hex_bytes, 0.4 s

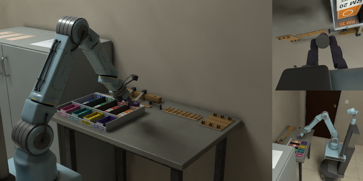R -32 607 1608, 48 78 40, -68 4 74, 22. Base. Camera 724, 0 32 95, 100 1 0

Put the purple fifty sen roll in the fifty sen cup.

B1E9C75E06E489C6FAFFF800800800
